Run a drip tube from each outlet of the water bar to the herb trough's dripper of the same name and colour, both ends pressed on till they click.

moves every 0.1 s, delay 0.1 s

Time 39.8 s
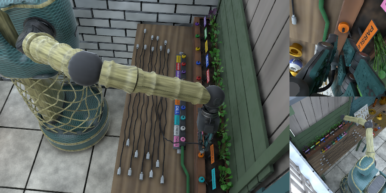C555 R563763373497591458600500492013e450670397

hold
hold
hold
R499504503499500500500
R501510505498500500500
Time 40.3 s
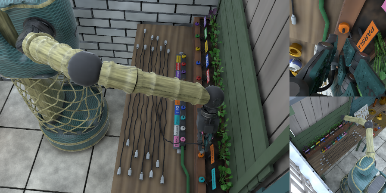C555 R563764373496590457600500492013e451670398

R503517506497500500500
R505520507496500500500
R503519506497500500500
R501515505498500500500
R500510503
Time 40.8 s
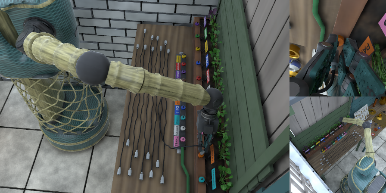C555 R565773376496588453600501492013e455673401

R499508502
R499509501
R499510501501500500500
R499515500503500500500
R499519499505500500500
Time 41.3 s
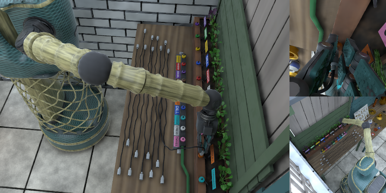C555 R565776376496588452600500492013e457675402

R498522499e503514495
R498525498505500500500e502514495
Re501514494
R499520498
R500511499503499500500
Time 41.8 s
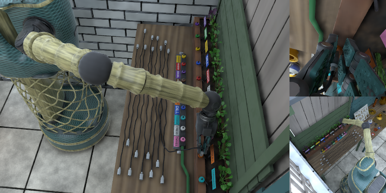C555 R565778376496588453600500491013e458676402

R500505500501499500500
R500500500500499500500
R500496500500499500500
R500495500
hold
